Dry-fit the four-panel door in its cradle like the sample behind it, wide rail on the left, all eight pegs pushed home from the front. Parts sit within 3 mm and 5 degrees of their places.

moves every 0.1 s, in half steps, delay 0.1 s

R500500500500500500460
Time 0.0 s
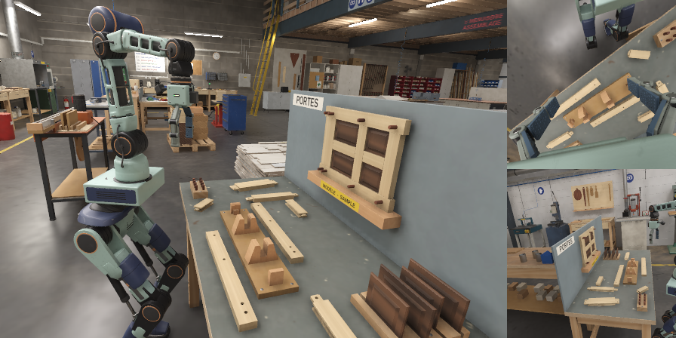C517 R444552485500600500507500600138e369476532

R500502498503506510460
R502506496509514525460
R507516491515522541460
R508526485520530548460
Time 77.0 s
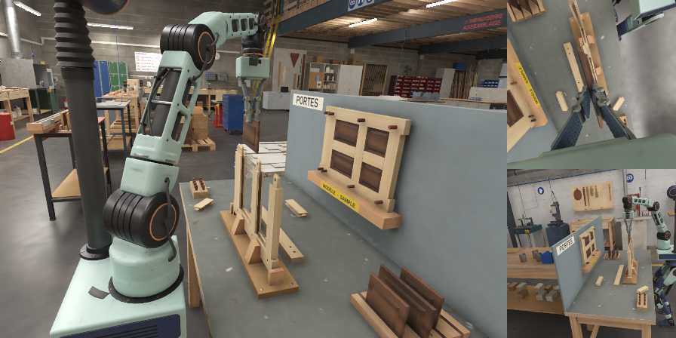C517 R500529489502600494405500469007e465484416

hold
hold
R500516500
R500534500500502498500
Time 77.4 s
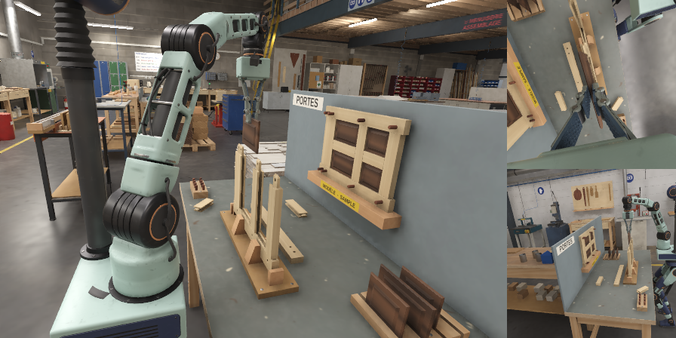C517 R500531490501600494405499468007e465484416

R500542500
R498542500
R500540500
R500536498
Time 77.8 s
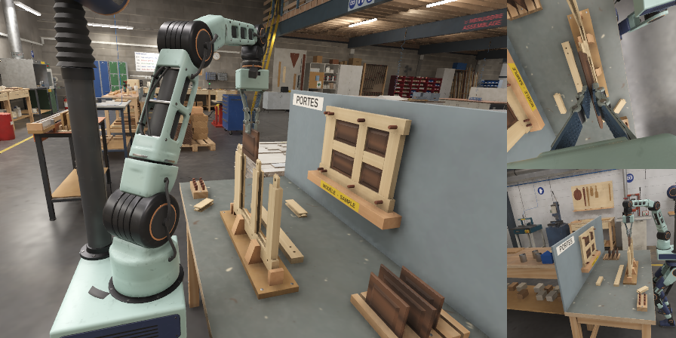C517 R500540490502600493405500469007e464483413

R500522498
hold
hold
R500532502
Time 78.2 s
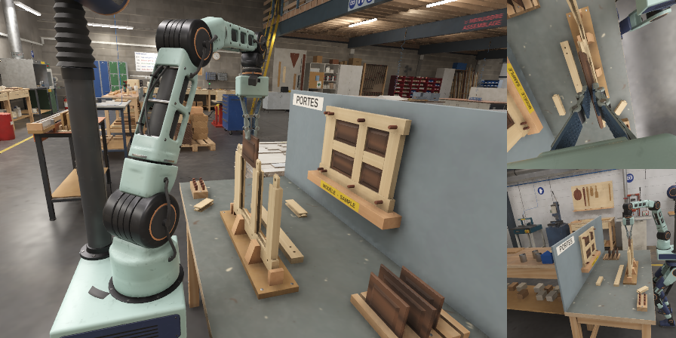C517 R500543489502600493405500469007e464483413

R500568502
R500590500
R500594498
R500598500e497504508
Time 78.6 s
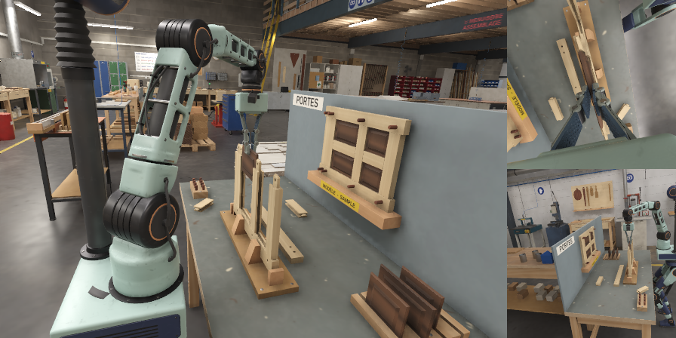C517 R500561489502600493405500469007e464483413

R500598500
R498600500
R500598500
R500586500
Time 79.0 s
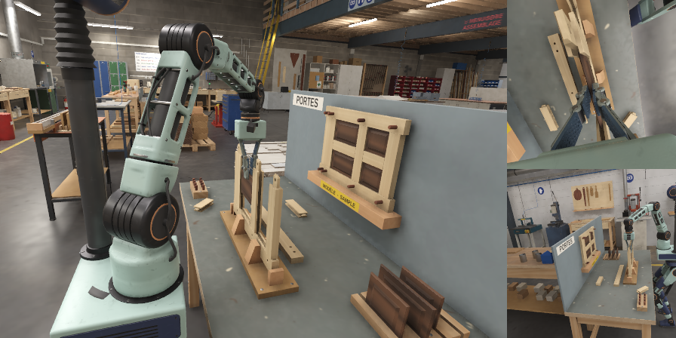C517 R499584489502600493405500469007e465485417

R500570500
R500554500
R500534500
R500514498
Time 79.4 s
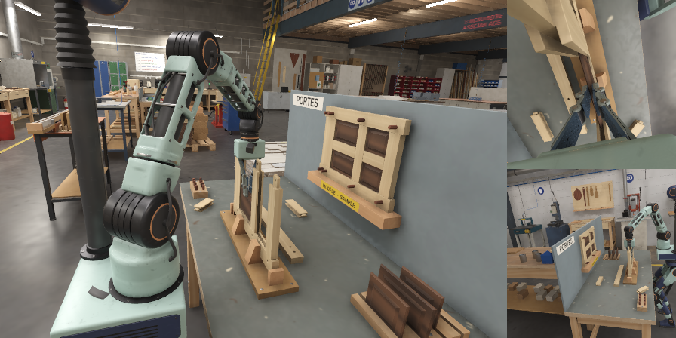C517 R499596489502600493405500469007e467487420

R500504500
hold
hold
R500500500502500500512
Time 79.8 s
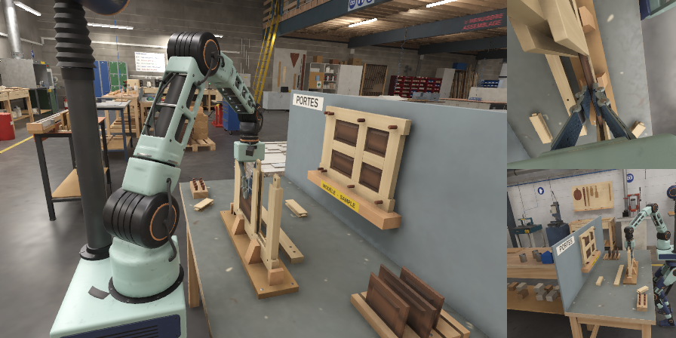C517 R499597489502600493405500469007e467487421

hold
hold
hold
R500494498
